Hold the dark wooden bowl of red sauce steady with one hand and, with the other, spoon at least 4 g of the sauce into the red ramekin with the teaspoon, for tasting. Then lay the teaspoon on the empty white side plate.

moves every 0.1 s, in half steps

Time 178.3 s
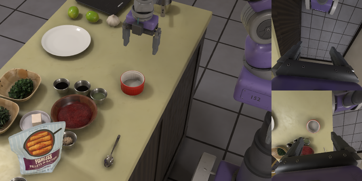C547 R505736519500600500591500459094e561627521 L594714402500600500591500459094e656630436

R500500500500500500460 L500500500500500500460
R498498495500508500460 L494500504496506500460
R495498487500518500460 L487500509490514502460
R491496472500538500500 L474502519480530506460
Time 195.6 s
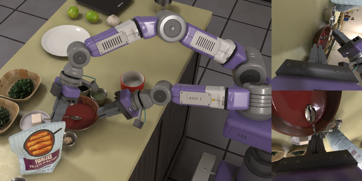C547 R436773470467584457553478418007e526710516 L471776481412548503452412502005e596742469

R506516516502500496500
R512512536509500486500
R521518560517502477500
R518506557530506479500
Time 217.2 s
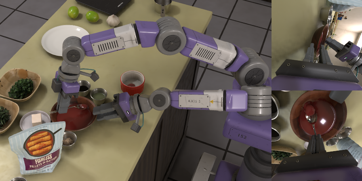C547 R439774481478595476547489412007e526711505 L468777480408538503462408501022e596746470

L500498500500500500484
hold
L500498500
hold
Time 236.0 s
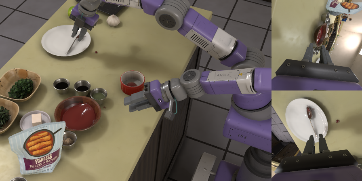C547 R446766570468595503586531459019e531709535 L494764480412548503452412502027e610707453

R532438484
R525454489
R514472493
R505488498
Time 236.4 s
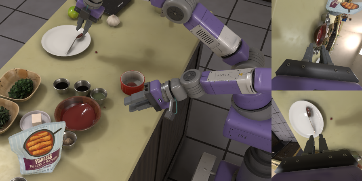C547 R451757568468595503586530459019e536700532 L494764480412548503452412502027e610707453

hold
hold
R500500500
hold
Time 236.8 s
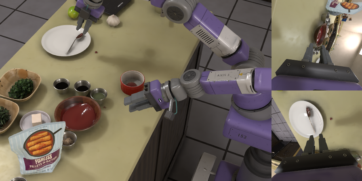C547 R451757568468595503586530459019e536700532 L494764480412548503452412502027e610707453

hold
hold
hold
hold
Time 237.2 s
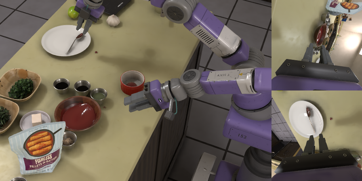C547 R451757568468595503586530459019e536700532 L494764480412548503452412502027e610707453

hold
hold
hold
hold
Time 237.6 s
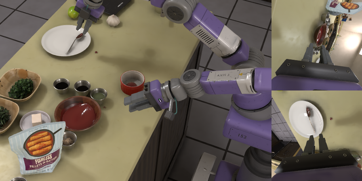C547 R451757568468595503586530459019e536700532 L494764480412548503452412502027e610707453

hold
hold
hold
hold
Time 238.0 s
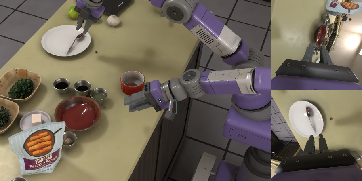C547 R451757568468595503586530459019e536700532 L494764480412548503452412502027e610707453

done
